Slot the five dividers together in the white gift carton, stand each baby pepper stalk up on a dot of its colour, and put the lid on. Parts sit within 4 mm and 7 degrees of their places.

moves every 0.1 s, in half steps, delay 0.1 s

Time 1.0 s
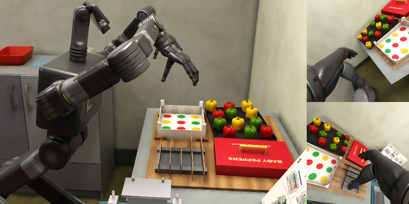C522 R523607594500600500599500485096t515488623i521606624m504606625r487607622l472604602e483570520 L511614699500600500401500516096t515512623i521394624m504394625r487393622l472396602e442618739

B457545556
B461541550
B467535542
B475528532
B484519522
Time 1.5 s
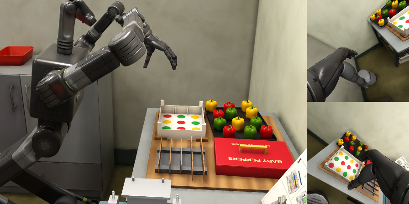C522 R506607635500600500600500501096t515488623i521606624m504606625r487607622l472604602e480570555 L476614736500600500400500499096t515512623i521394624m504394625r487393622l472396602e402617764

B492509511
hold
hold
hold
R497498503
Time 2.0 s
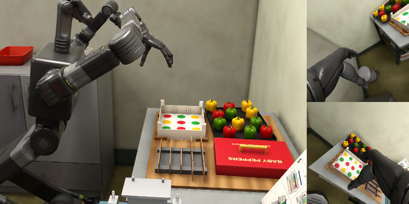C522 R505608638500600500600500503096t515488623i521606624m504606625r487607622l472604602e479570558 L473614739500600500400500497096t515512623i521394624m504394625r487393622l472396602e398617766

hold
hold
hold
hold
hold
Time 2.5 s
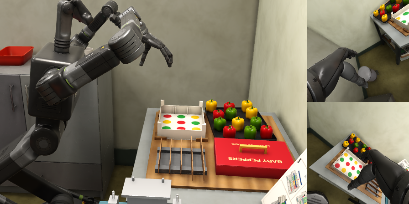C522 R504608639500600500600500503096t515488623i521606624m504606625r487607622l472604602e479570559 L473614740500600500400500497096t515512623i521394624m504394625r487393622l472396602e398618766

hold
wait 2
Ri501500500r500487501l500497502
Ri502500500m501500500r500460494l502476507
Rm502500500r502439468l506444494
Ri502500500m502500500r503448451l507439465
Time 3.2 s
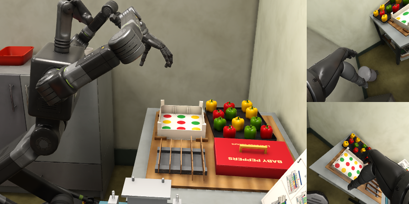C522 R504608639500600500600500503096t515488623i523605624m505606625r487565614l474577609e479570559 L473614740500600500400500497096t515512623i521394624m504394625r487393622l472396602e398618766

Rr502475452l504461454
Rr501495473l502489464
Rl500500488
Rt500501500i500497501m500499500l501501494
R504502486t500506501i500490501m500493500
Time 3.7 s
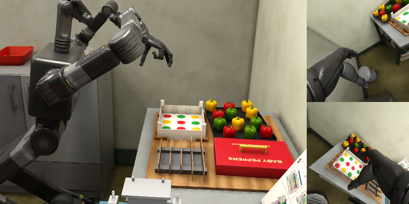C522 R504608639500600500600500503096t515488623i524605625m506606625r490540567l478538562e479570559 L473614740500600500400500497096t515512623i521394624m504394625r487393622l472396602e398618766

R510510470t500511501i500486501m500488500
R521520445501502498500t500515501i500488500m500488500
R530530425t500513501i500490500m500488500
R537536408501502498500t500512500i500489500m500488500
R539538401501502498500t500513500i500489500m500488500e482538410
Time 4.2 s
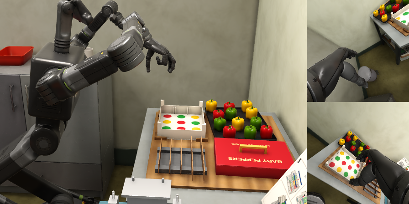C522 R510613625501600500600499502066t515506625i524586626m506589625r490540566l479539560e479576546 L473614740500600500400500497096t515512623i521394624m504394625r487393622l472396602e398618766

R542540397499502496500t500511500i500489500m500488500
R542540397t500511500i500488500m500488500
R542540397501502498500t500509500i500488500m500488500
R542540395501502498500t500509500i500494500m500489500
R542540395499502496500t500505500i500495500m500495500e457544427
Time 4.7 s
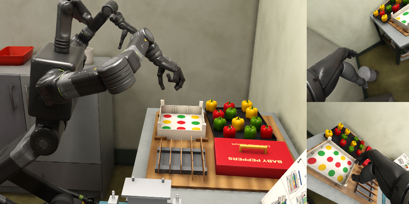C522 R521624600503600500600497501033t515522625i524568626m506570625r490540566l479539560e472588524 L473614740500600500400500497096t515512623i521394624m504394625r487393622l472396602e397618766

R542542397499502496500t500504500m500496500e454542432
R542540397t500501499e454540438
R542540397501502498500t501508498i499495499m500495499r500500498l500500499e454544446
R542540397501502496500t500502500i500500499m501500500r500500499l500500501e453536452
R542544397499504496500i500501500m500501500l500500501
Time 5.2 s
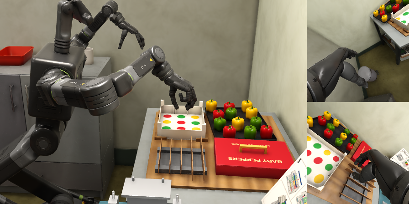C522 R532634575506600500600494499020t516529624i523564625m506564625r490540565l479539559e460598509 L473614740500600500400500497096t515512623i521394624m504394625r487393622l472396602e397618766

R542546397r500500501l500500501
R542546397501502498500
R541548401501502496500
R540550405
R532550418499502496500
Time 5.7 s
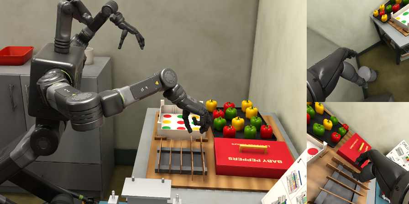C522 R542646550508600500600492498025t515527625i524566626m506567625r490540566l478539560e451606502 L473614739500600500400500497096t515512623i521394624m504394625r487393622l472396602e397618766

R526548432
R518540457
R510532478
R503520490
hold
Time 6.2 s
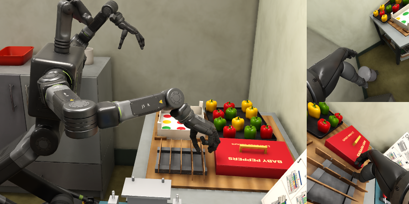C522 R546656540509600500600491497025t515527625i524566626m506567625r490540566l478539560e449610501 L473614739500600500400500497096t515512623i521394624m504394625r487393622l472396602e397618766

hold
hold
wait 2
R499496502e500494500
Re500494500
hold
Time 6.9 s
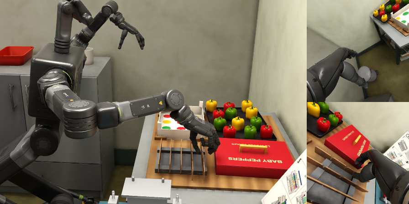C522 R546656540509600500600491497025t515527625i524566626m506567625r490540566l478539560e449609501 L473614739500600500400500497096t515512623i521394624m504394625r487393622l472396602e398618766

hold
R499510504t500502500i500498500m500499500
R500522506t500506500i500494500m500495500
R500534506
R499536502t500505500i500494500m500495500
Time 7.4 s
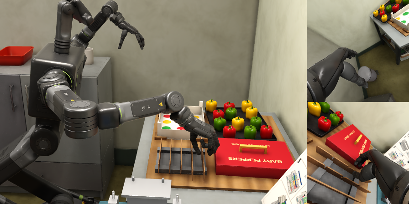C522 R546660541509600500600491497016t515531625i524562626m506563625r490540566l478539560e450611501 L473614739500600500400500497096t515512623i521394624m504394625r487393622l472396602e398618766

R498532499t500505500i500494500m500495500
R498522499t500505500i500494500m500495500
R499512498t500505500i500494500m500495500
Rt500505500i500494500m500495500
Rt500505500m500495500
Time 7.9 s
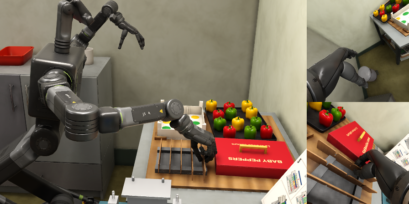C522 R546665541509600500600491497002t516538625i524554626m506556626r490540566l478539560e450612501 L473614739500600500400500497096t515512623i521394624m504394625r487393622l472396602e398618766

Rt499500499i500498499m500495499
Rt500510496i498493497m500497498r500500499l501500499
Rt502521491i497489495m500493495r500500497l501500497
Rt503529487i496486494m499491494
Rt503527488r500500497l501500497
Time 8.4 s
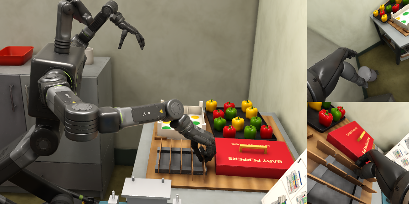C522 R546665541509600500600491497000t515539624i524552626m506552624r490540564l479539558e450612501 L473614739500600500400500497096t515512623i521394624m504394625r487393622l472396602e398618766

Rr500500497l501500497
R500498500l502498500
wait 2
Rl501498502
hold
Rl501499502
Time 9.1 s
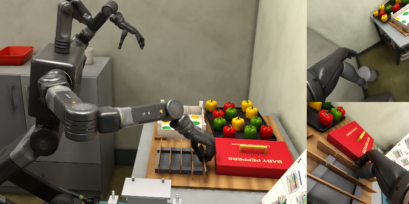C522 R546665541509600500600491497000t515540624i524552626m505552624r490540561l480536558e450612501 L473614739500600500400500497096t515512623i521394624m504394625r487393622l472396602e398618766

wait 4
R500480500
R500456500
R498426506e501476502
R498412516e507468506
R496410547
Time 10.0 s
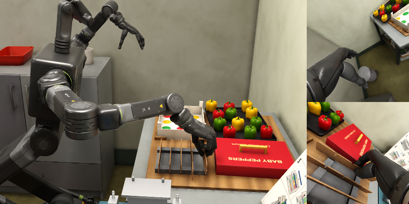C522 R546655542509600500600491497000t515540624i524552626m505553624r490540561l481536559e450608501 L473614739500600500400500497096t515512623i521394624m504394625r487393622l472396602e397618766

R492424577
R491444603
R492464614
R491480618e558474546
R491490618e560474553
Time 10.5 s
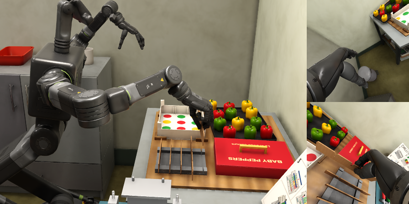C522 R545641564509600500600491497000t515540624i524552626m505553624r490540561l481536559e462602509 L473614740500600500400500497096t515512623i521394624m504394625r487393622l472396602e397618766

R489496617e561476560
R488500621
R491500620
R491504620
R490512615e556488585
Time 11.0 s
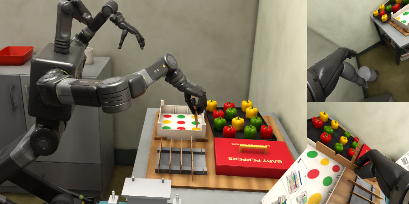C522 R543640593509600499600491497000t515540624i524552626m505553624r490540561l481536559e477598526 L473614740500600500400500497096t515512623i521394624m504394625r487393622l472396602e397618766

R490520609
R490532591
R493540566
R497540536
R498532514
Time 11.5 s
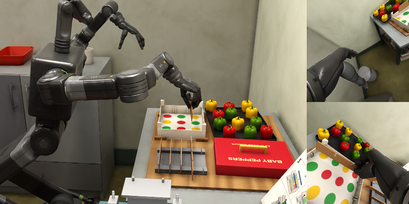C522 R541648616509600499600491497000t515540624i524552626m505553624r490540561l481536559e486600542 L473614740500600500400500497096t515512623i521394624m504394625r487393622l472396602e398618766

R498516501
hold
R499498498
hold
hold
hold
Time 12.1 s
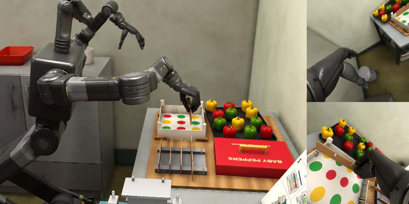C522 R541651618509600500600491497000t515540624i524552626m505553624r490540561l481536559e487601543 L473614740500600500400500497096t515512623i521394624m504394625r487393622l472396602e397618766

hold
R497496495
hold
hold
R499498498
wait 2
R494508498499504496500
R492514498498508491500
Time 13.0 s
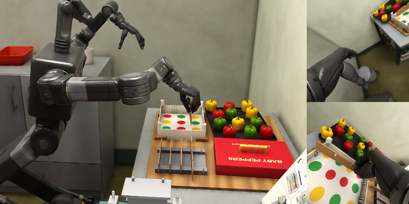C522 R541651617509600500600491497000t515540624i524552626m505553624r490540561l481536559e486601542 L473614740500600500400500497096t515512623i521394624m504394625r487393622l472396602e397618766

R492518500498506493500
R496514501e502500507
R498510501
R497506503
R498504501504500499500
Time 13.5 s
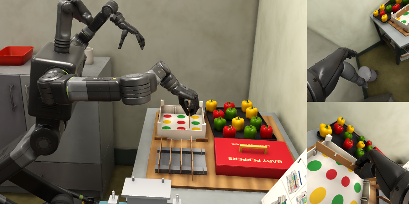C522 R541655617513599498599487494000t515540624i524552626m505553624r490540561l481536559e487602543 L473614740500600500400500497096t515512623i521394624m504394625r487393622l472396602e397617766

R499504498506500500500
R499502496506500500500
R499502496504500499500
hold
hold
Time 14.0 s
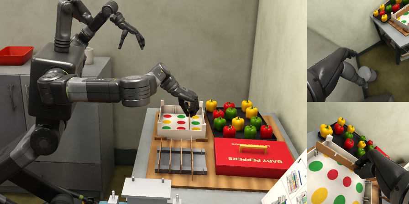C522 R541656617513599502599487493000t515540624i524552626m505553624r490540561l481536559e487604542 L473614740500600500400500497096t515512623i521394624m504394625r487393622l472396602e397617766

R497498497
hold
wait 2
R499500498
R499506498
R499512498
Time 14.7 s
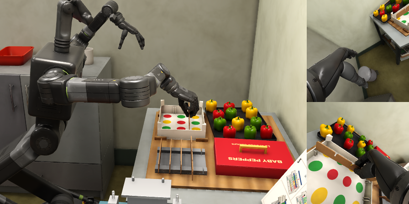C522 R540657617513599502599487493000t515540624i524552626m505553624r490540561l481536559e487604542 L473614740500600500400500497096t515512623i521394624m504394625r487393622l472396602e397617766

R499520498
R498524499
R498528499
R498526499
R497522497
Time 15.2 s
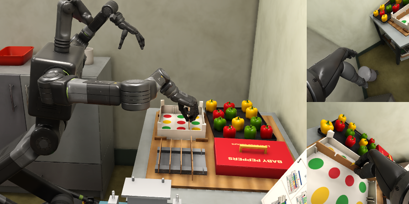C522 R540663617513599502599487493000t515540624i524552626m505553624r490540561l481536559e487608542 L473614740500600500400500497096t515512623i521394624m504394625r487393622l472396602e397617766

R499516498
R499508498
hold
hold
Rt503520492i497489496m500493496l500499500
R499500498t501507498i499496499m500498499l500499500
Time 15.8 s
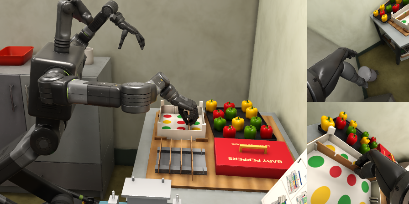C522 R540666617513599502599487493000t515540624i524552626m505553624r490540561l481536559e487609542 L473614740500600500400500497096t515512623i521394624m504394625r487393622l472396602e397617766

Rt500499500i500501500m500501500l500501500
Rt500499500m500501500l500501500
Rt500498500i500502500m500502500
Rt500498500i500502500m500502500l501500500
Rt500495500i500507499m500506500r500500501
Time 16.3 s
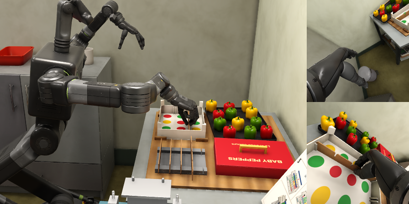C522 R540666617513599502599487493002t515538624i524555626m505555625r490540561l480536558e487609542 L473614740500600500400500497096t515512623i521394624m504394625r487393622l472396602e397617766

R498494499t500490500i500512500m500510501r500500502l500502500
R498480499t500492500i500510500m501508501l500501500e500484500
R499460498i500505500r500500502l500501500e498472499
R497438487m501502500r500500502l500501500
R497422472r500500502
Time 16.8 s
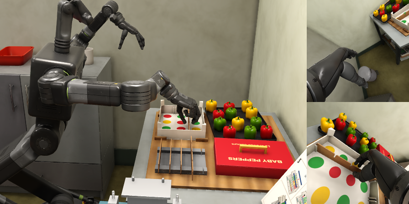C522 R540661617513599502599487493021t514529624i523565626m506564626r490540563l479537558e487605541 L473614740500600500400500497096t515512623i521394624m504394625r487393622l472396602e397618766

R495428441500498500500r500500502
R495444412499498502500l500501501e457472429
R493466393
R494478389499498502500
R493488386
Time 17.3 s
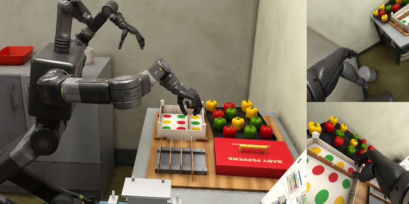C522 R539648599513599502599487494022t515528624i523565626m506565625r490540566l479538559e476600524 L473614739500600500400500497096t515512623i521394624m504394625r487393622l472396602e397618766

R494492384498498501500l500501500
R493496386497498503500e430506430
R495500387
R495502387
R494504384499500502500
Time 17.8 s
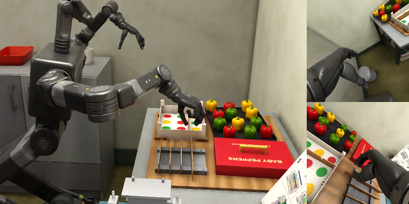C522 R538647571511599500599489496022t515528624i523565626m506565625r490540566l479539559e458604507 L473614740500600500400500497096t515512623i521394624m504394625r487393622l472396602e397618766

R494508389499498502500
R495514393
R496524412499498502500
R496530431
R498530460e478504490
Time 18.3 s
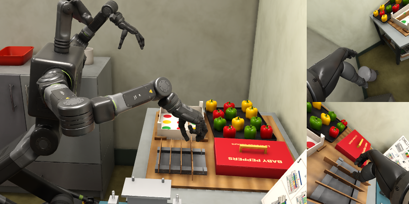C522 R537651546509600500600491497022t515528624i523565626m506565625r490540566l479539559e444609498 L473614739500600500400500497096t515512623i521394624m504394625r487393622l472396602e397618766

R498526483
R499514498
hold
hold
hold
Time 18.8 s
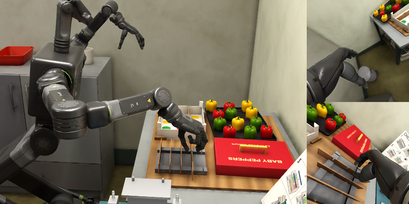C522 R536655542509600500600491497022t515528624i523565626m506565625r490540566l479539559e442609498 L473614739500600500400500497096t515512623i521394624m504394625r487393622l472396602e397618766

hold
hold
R501500502
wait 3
R499510498t500503500i500497500m500497500
R499522496t500505500i500495500m500495500
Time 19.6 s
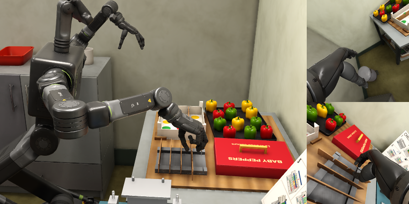C522 R536656543509600500600491497021t515529624i523565626m506565625r490540566l479539559e443609498 L473614739500600500400500497096t515512623i521394624m504394625r487393622l472396602e397618766

R499534496i500495500m500495500
R501536498t500505500i500494500m500495500
R500532500t500504500i500494500m500495500
R500522500498500499500t500504500i500494500m500495500
R500512500t500504500i500494500m500495500
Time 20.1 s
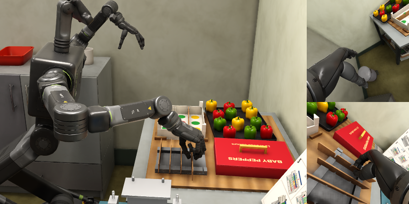C522 R537664542509600500600491497006t515536624i524556626m506557626r490540566l479539559e443611498 L473614739500600500400500497096t515512623i521394624m504394625r487393622l472396602e397618766

Rt500504500i500495500m500495500
Rt500505500m500495500
Rt501505498i499496498m500498498
Rt502515494i498491496m499494496r500501498l500500498
Rt503524489i497487494m499490494r500500497
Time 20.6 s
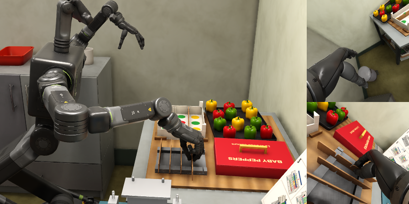C522 R537665542509600499600491497000t515538624i524552626m506552625r490540565l479539559e443611498 L473614739500600500400500497096t515512623i521394624m504394625r487393622l472396602e397618766

Rt503526488i496486494m499490494l501500497
Rm499489495r500500497
R498498499i495486494r500500497l501501498
Rm500489494l502498500
hold
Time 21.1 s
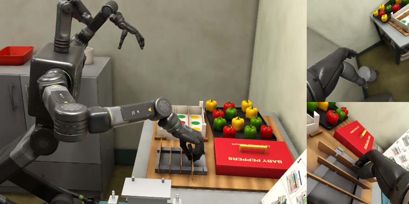C522 R536665542509600499600491497000t514540624i521552626m504552625r490540561l479540556e443611498 L473614739500600500400500497096t515512623i521394624m504394625r487393622l472396602e397618766

hold
Rl501498501
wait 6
R500480500
R500456500
R498426506
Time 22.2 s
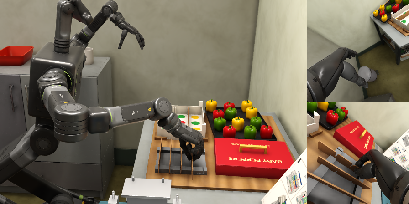C522 R537662542509600499600491497000t514540624i521552626m508551625r491540561l481536557e443611498 L473614739500600500400500497096t515512623i521394624m504394625r487393622l472396602e397618766

R495408517
R492408547e524470512
R488422577e538464520
R485446604e551466528
R482464613e561472537
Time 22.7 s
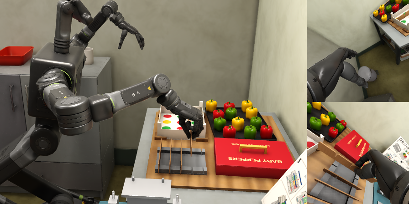C522 R535643553509600499600491497000t514540624i521552626m508551625r491540561l481536557e449604501 L473614739500600500400500497096t515512623i521394624m504394625r487393622l472396602e397618766

R481482619e567474545
R481490619e569472552
R480496621e573474561
R481500619e573474569
R480502621
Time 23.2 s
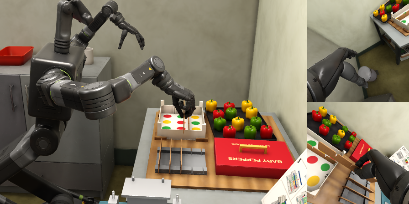C522 R530639583509600499600491497000t514540624i521552626m508551625r491540561l481536557e467597515 L473614740500600500400500497096t515512623i521394624m504394625r487393622l472396602e398618766

R481506619
R481512617502500501500
R481520611e558488592
R484530593
R488538567
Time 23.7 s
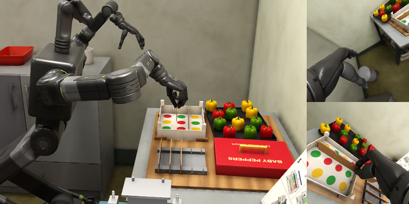C522 R526643612509600499600491497000t514540624i521552626m508551625r491540561l481536557e482594536 L473614740500600500400500497096t515512623i521394624m504394625r487393622l472396602e397617766

R492542537
R496530514
R498518501
hold
hold
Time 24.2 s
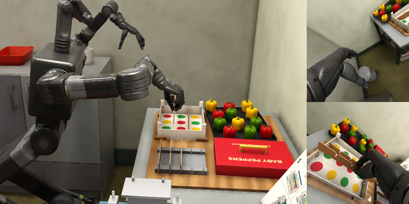C522 R525650619509600500600491497000t514540624i521552626m508551625r491540561l481536557e485597541 L473614739500600500400500497096t515512623i521394624m504394625r487393622l472396602e397617766

hold
hold
hold
R499498496
hold
hold
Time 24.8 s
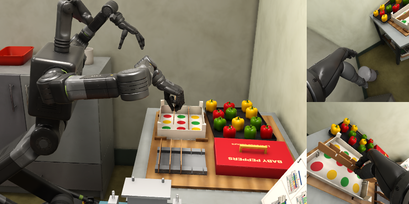C522 R525650619509600500600491497000t514540624i521552626m508551625r491540561l481536557e485597541 L473614740500600500400500497096t515512623i521394624m504394625r487393622l472396602e397617766

hold
R497506497501500498500
R495514495499498496500
R497518495
R499516498498500499500
R499510502
